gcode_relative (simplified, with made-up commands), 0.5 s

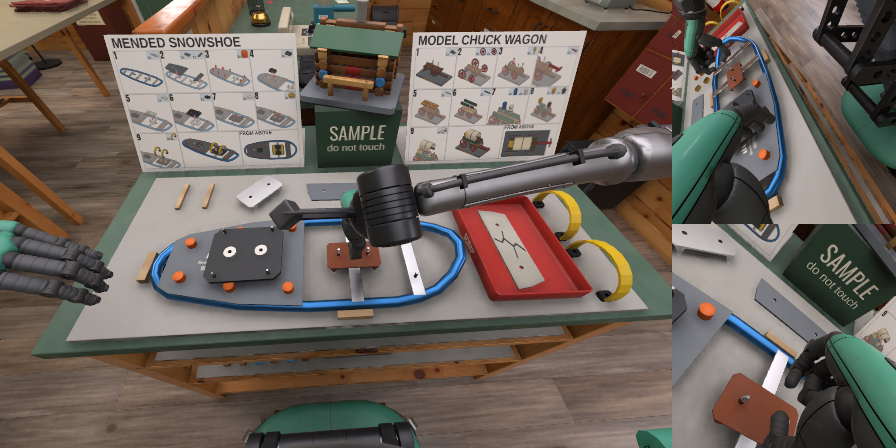R 408 -53 901, -1 -1 -100, 100 0 -1, 13, tips 17 27 106, 17 67 108, 6 44 74, -10 40 66, -22 39 60. L 296 361 958, 0 0 -100, -1 100 0, 96, tips 15 28 113, 21 -122 114, 4 -123 115, -13 -123 111, -29 -118 91. Base. Head -3 43. Camera 141 -5 1277, 63 -4 -78, -6 -100 1

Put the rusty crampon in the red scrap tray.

T1 G91 G1 X-0.4 Y0.4 Z-8.5 A0.0 B0.0 C0.0 S38.1
T1 M100 (thumb) -2.7 -13.1 8.3
T1 M100 (index) -1.5 9.3 7.1
